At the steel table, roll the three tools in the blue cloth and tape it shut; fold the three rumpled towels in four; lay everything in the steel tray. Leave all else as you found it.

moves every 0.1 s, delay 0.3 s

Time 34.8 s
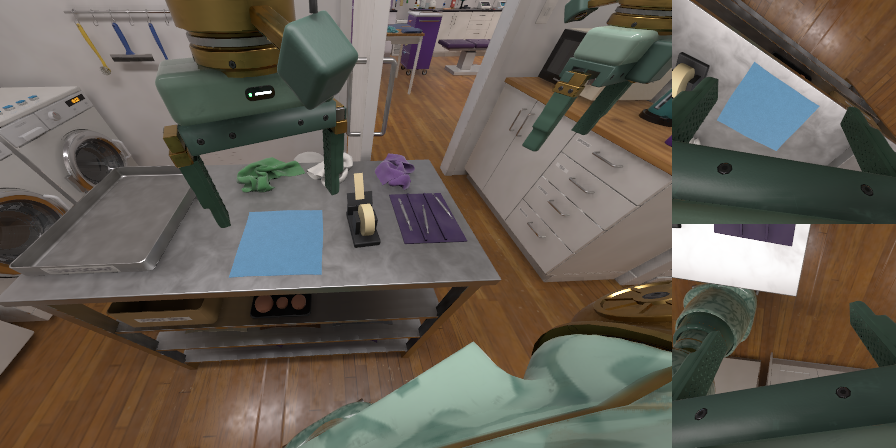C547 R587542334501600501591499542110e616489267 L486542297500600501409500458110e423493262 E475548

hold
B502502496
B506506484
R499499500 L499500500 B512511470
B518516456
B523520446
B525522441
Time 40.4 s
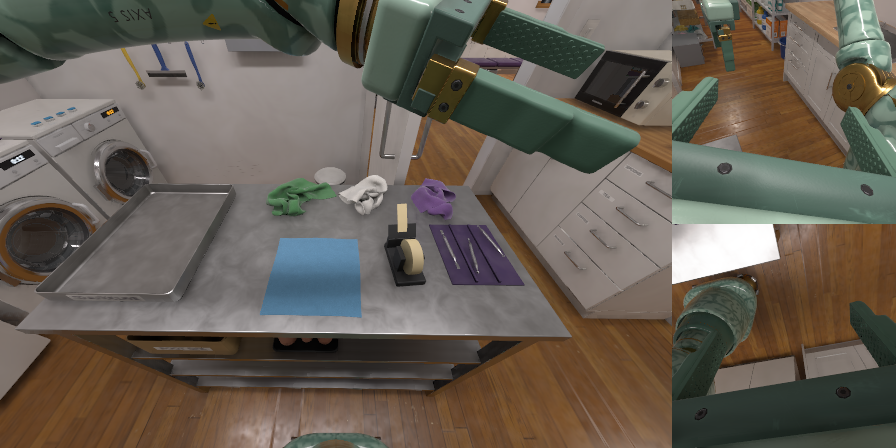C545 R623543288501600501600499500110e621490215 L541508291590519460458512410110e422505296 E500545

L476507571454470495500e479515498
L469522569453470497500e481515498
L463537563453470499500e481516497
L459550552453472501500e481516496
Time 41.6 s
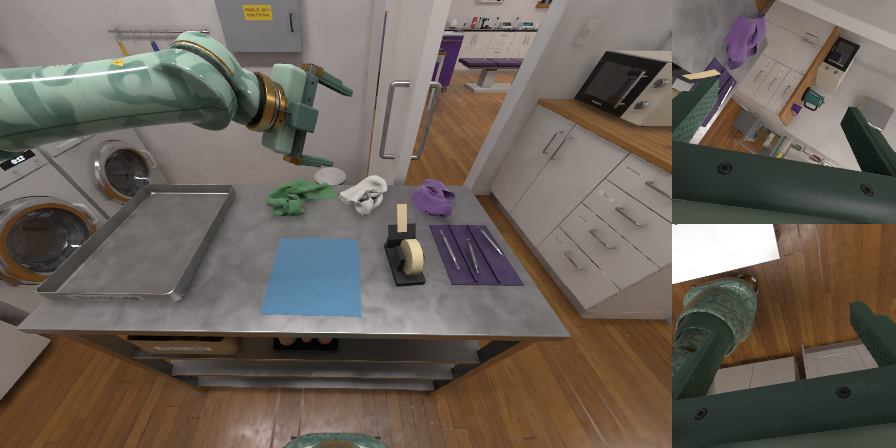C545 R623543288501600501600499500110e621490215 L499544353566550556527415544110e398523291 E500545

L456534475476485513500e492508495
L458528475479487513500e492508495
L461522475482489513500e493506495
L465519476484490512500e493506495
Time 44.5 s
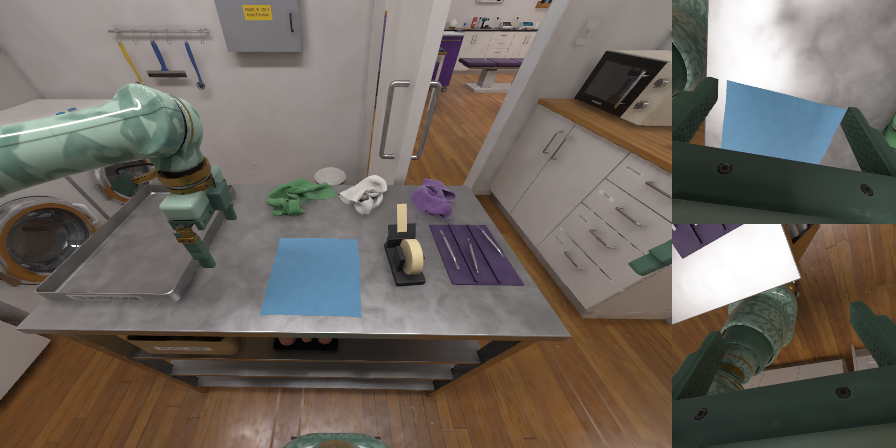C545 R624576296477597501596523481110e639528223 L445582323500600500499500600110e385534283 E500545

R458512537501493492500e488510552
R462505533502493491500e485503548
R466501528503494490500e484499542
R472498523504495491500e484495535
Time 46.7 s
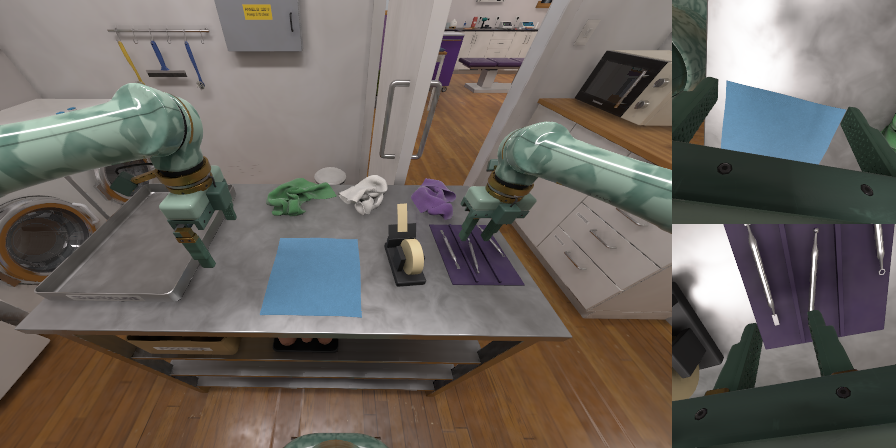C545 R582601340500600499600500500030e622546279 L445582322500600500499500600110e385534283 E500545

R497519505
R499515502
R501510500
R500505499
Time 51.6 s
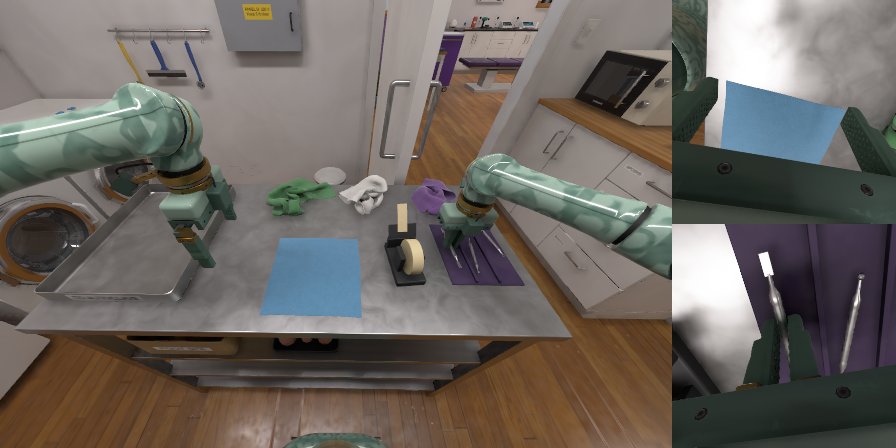C545 R577615347500600501600500502009e615554284 L445582322500600500499500600110e385534283 E500545

R485470486500488499500
R483472483499485499500
R480472482499484500500
R479475482499484500500
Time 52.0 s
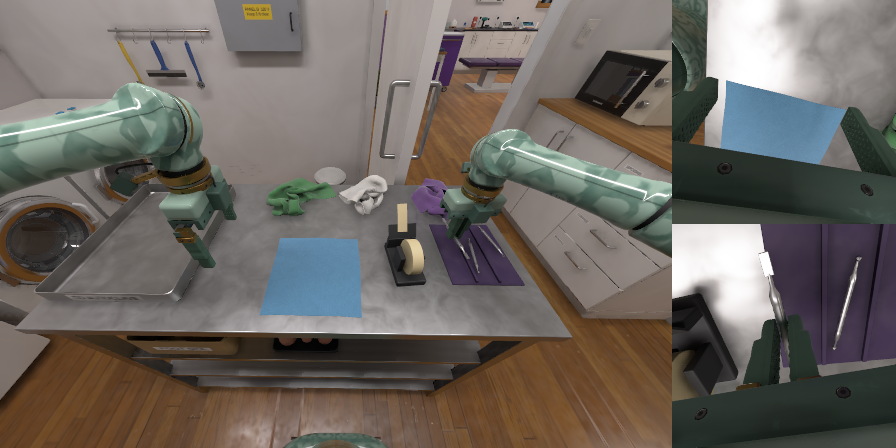C545 R574603344500600500599500512009e617548284 L445582322500600500499500600110e385534283 E500545

R477478482500483500500
R475484484500483500500
R473491486499484500500
R470496488499484500500
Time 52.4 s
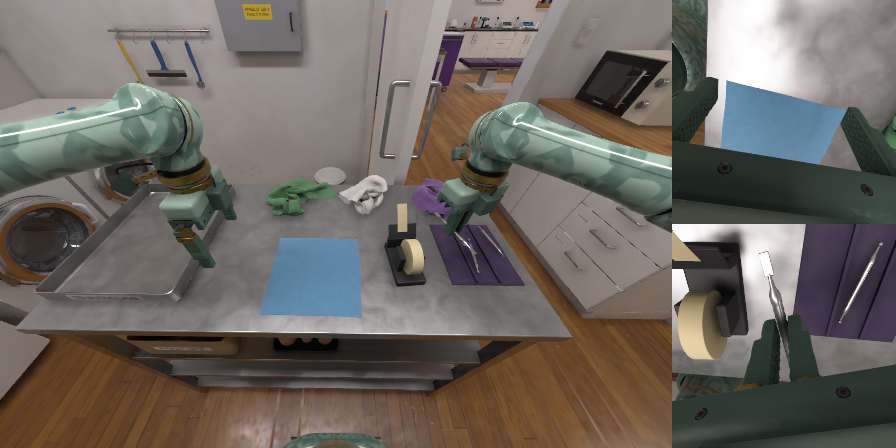C545 R565591336501600500594499535009e616542285 L445582322500600500499500600110e385534283 E500545

R469499489499483501500
R469500489500483501500
R470501489500484500500
R470501489500484500500
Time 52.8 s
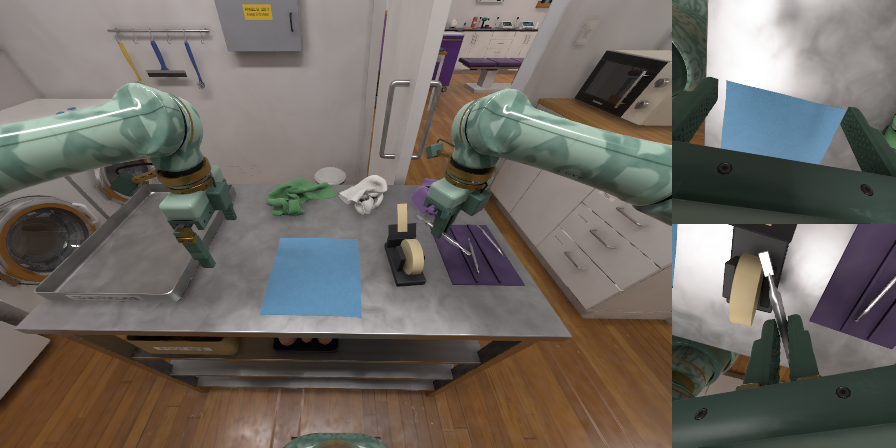C545 R553586330501600500582499557009e612540289 L445582322500600500499500600110e385534283 E500545

R470500489500484500500
R470500490500484500500
R469501489500483500500e478507512
R469502489500484501500
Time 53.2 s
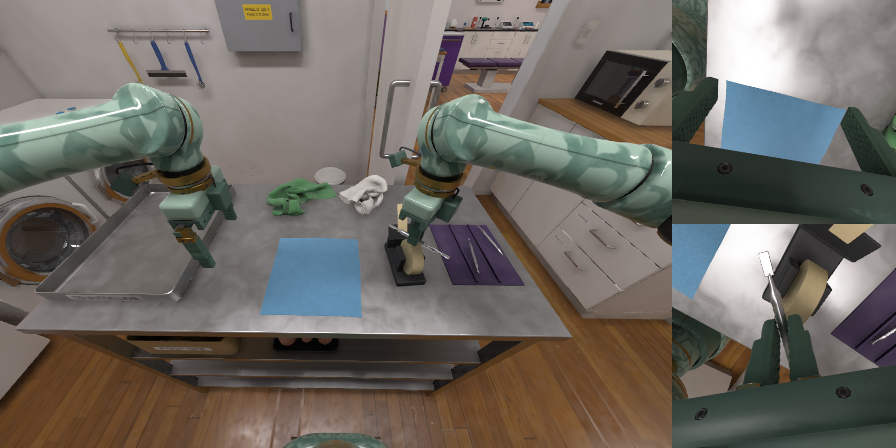C545 R540587326500600500565500576009e604541295 L445582322500600500499500600110e385534283 E500545

R469504491500485501500
R466509492500485500500
R464514492500485500500
R462518493500486501500
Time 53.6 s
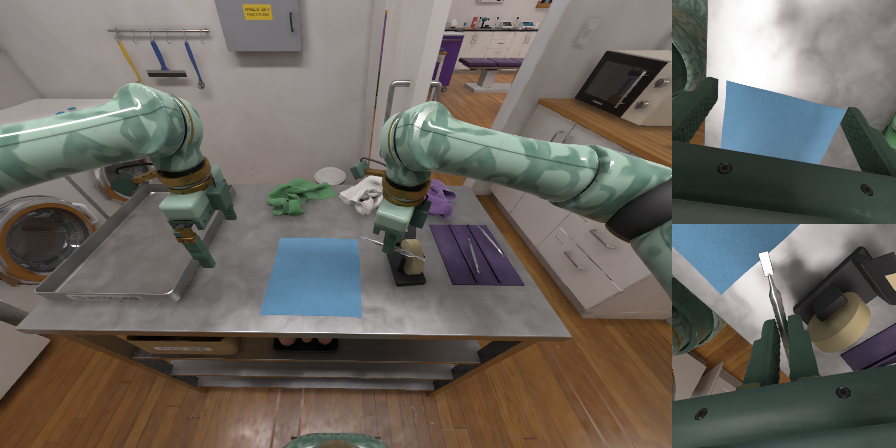C545 R526587321500600500544500590009e595543300 L445582322500600500499500600110e386534283 E500545

R461522494500486501500e463524506
R461524495500487500500e462526503
R462524495501488500500
R468524496501489501500
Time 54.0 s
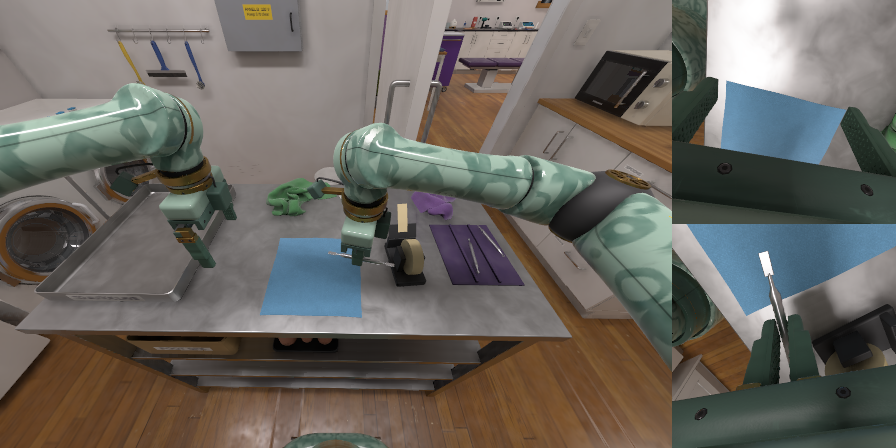C545 R510593318500600500523500597009e581548305 L445582322500600500499500600110e386534283 E500545

R476523497500492501500
R485522498500495501500
R493521499
R498519500
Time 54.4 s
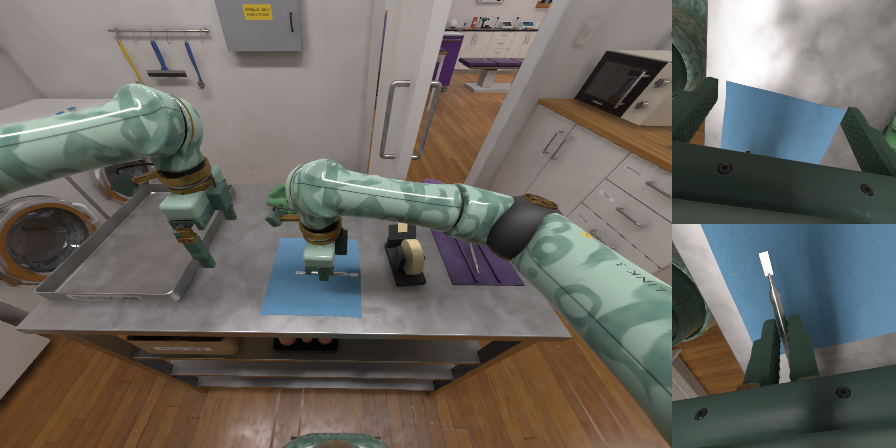C545 R494604316501600500504500600009e565558305 L445582323500600500499500600110e386534283 E500545

R500516500
R500511499
R500506500
R500503500
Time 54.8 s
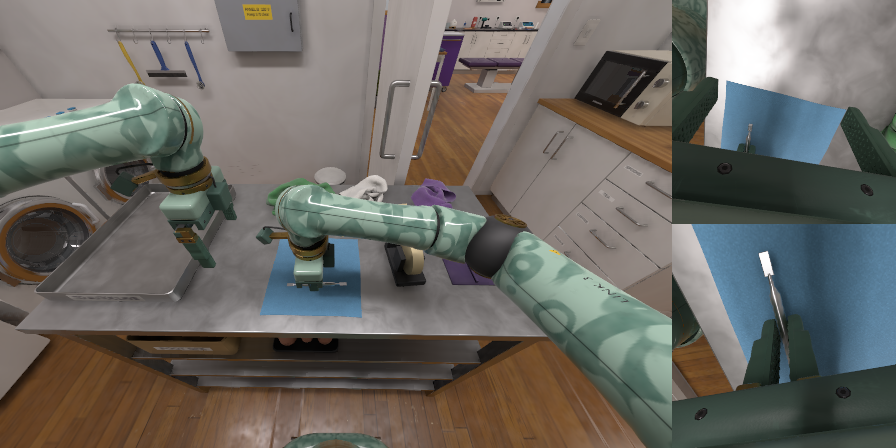C545 R490614315500600499499501600009e560565303 L445582323500600500499500600110e386534283 E500545

hold
hold
hold
hold
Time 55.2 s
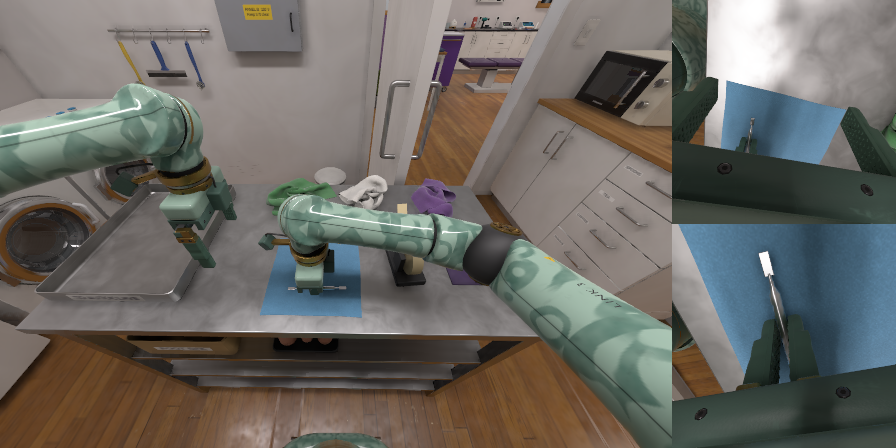C545 R489618315500600499499501600009e560568302 L445582323500600500499500600110e386534283 E500545

R501500499
R501501499
R500502500
R500503500501500500500
R500503500
R500503499
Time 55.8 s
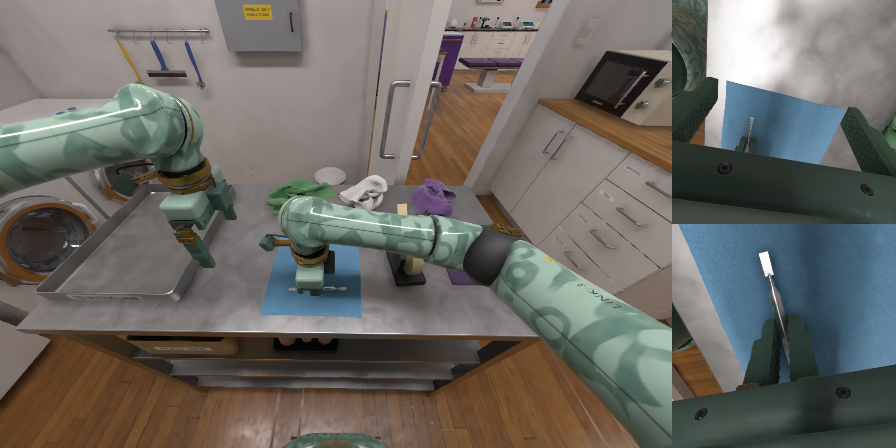C545 R490618315500600499499501600009e561568302 L445582323500600500499500600110e386534283 E500545

R500502499e500506498
R500502500
R500503500
R500499499
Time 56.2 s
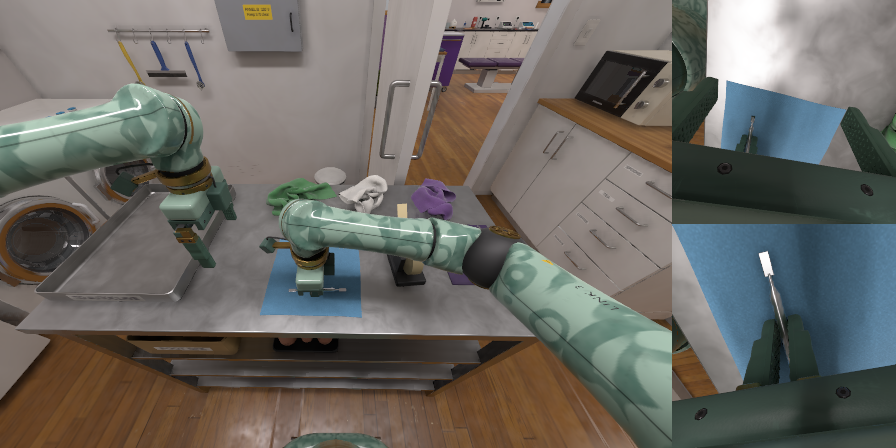C545 R490620315500600500499500600009e561569302 L445582323500600500499500600110e386534283 E500545

hold
R500500500
hold
hold
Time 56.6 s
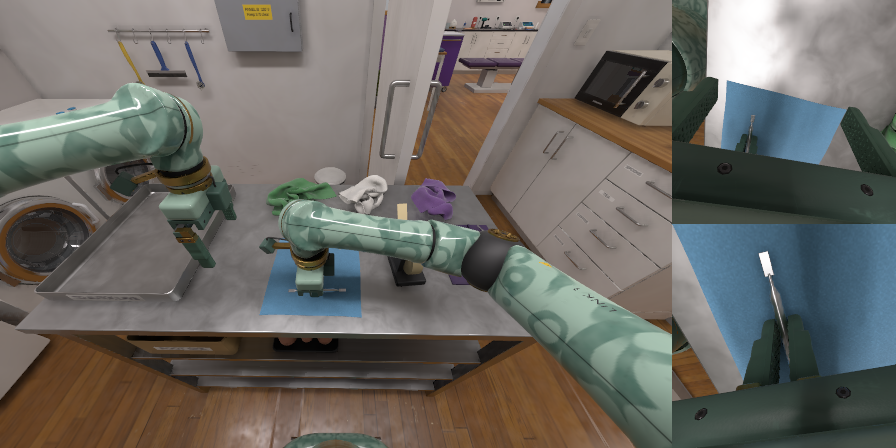C545 R489620315500600500499500600009e560570301 L445582322500600500499500600110e386534283 E500545

hold
R501499500
R501499500500499501508
hold
R500499500
hold
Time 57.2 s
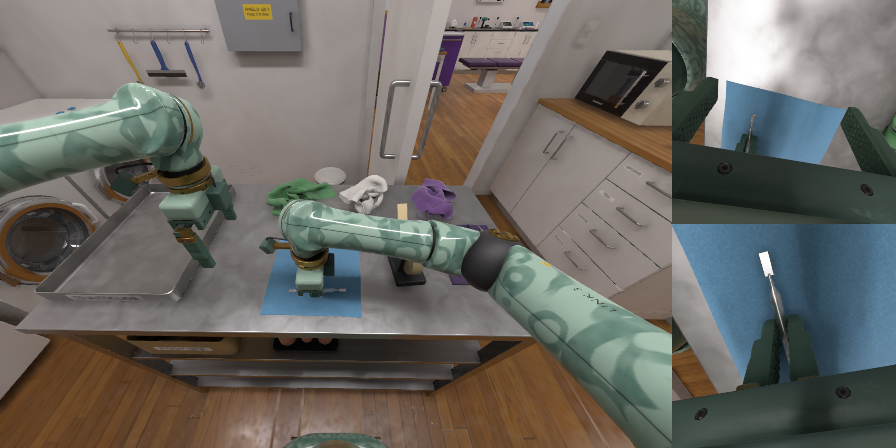C545 R490620315500600500499500600009e561570301 L445582322500600500499500600110e386534283 E500545

hold
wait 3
R501496500
R501491500
R501485499500501500500
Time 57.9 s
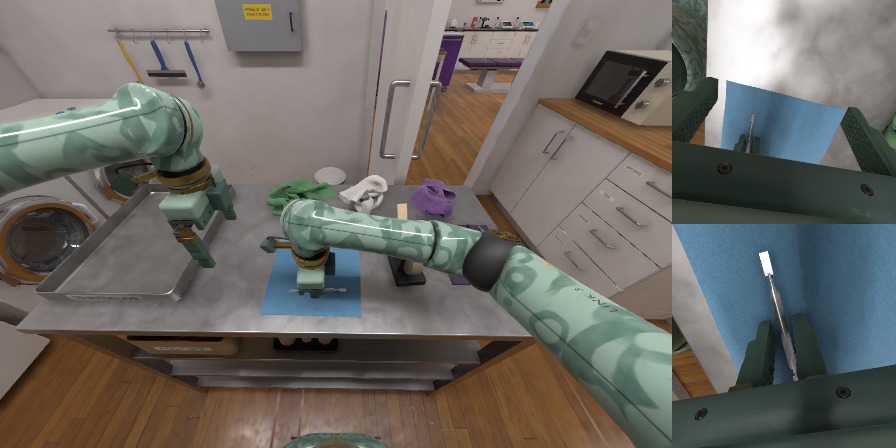C545 R490619316499600500498500600017e561570301 L445582322500600500499500600110e386534283 E500545

R502479499500501499503
R508473500500503499500
R515470500499506500500
R524469502499510500500
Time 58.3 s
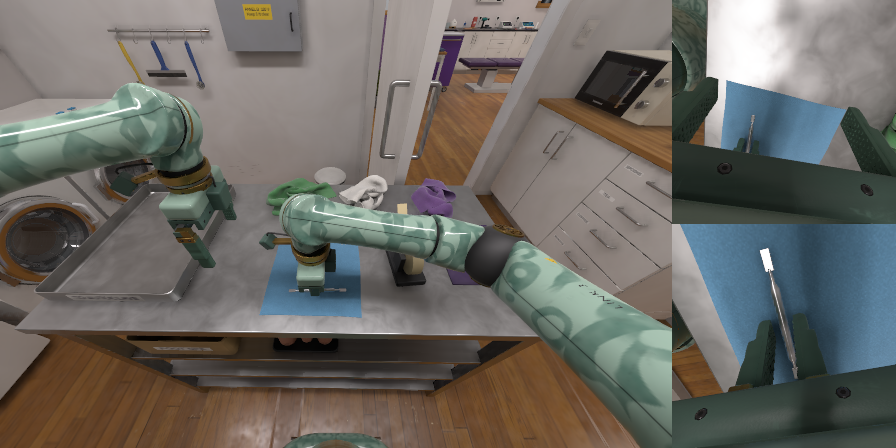C545 R490616316499600500499500600017e561568302 L445582322500600500499500600110e386534283 E500545

R532470503499513499500e529475503
R537471502499515499500e534476500
R539473503500516500500
R538477504500516500500
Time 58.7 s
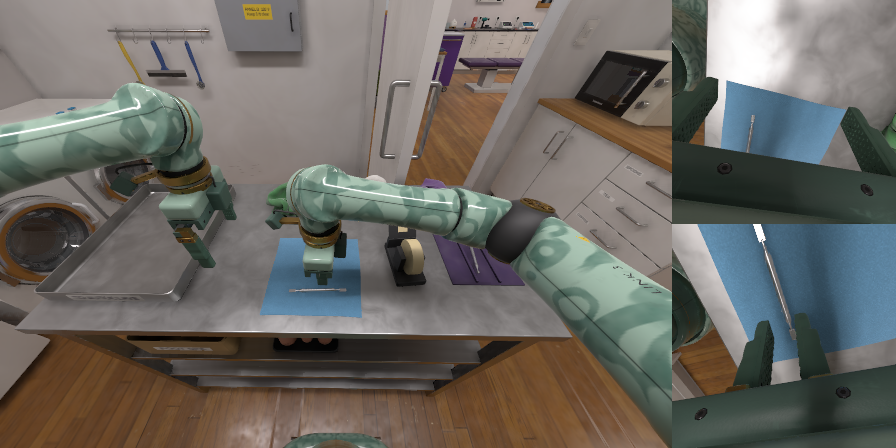C545 R496603316500600500508500600020e568557305 L445582322500600500499500600110e386534283 E500545

R536483504499516499500
R535489505499516499500
R534494506499517500500
R532497506499517500500e527497488
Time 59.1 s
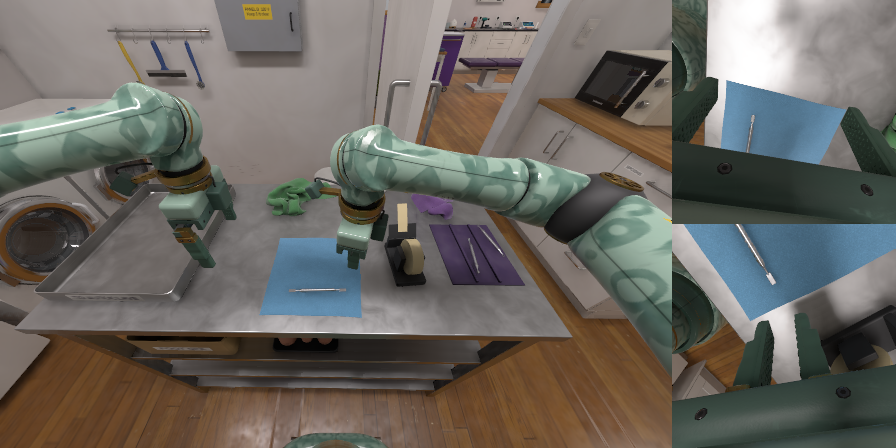C545 R513591318499600501531499595020e583547304 L445582322500600500499500600110e385534283 E500545

R532499506500516499500e524499488
R531499506500516499500
R531499506500517500500
R532499507500517500500
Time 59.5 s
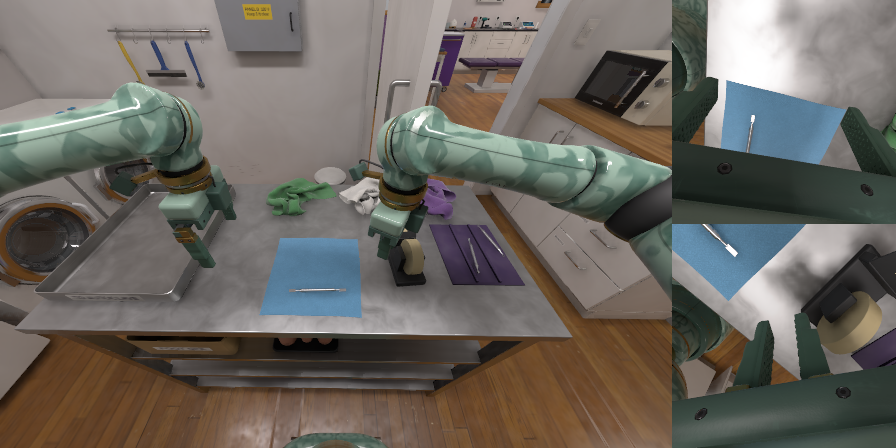C545 R527588321499600500554500584020e597542299 L445582322500600500499500600110e385534283 E500545

R531499506500516500500
R530499506500516499500
R530498507500516499500
R531498507500517500500
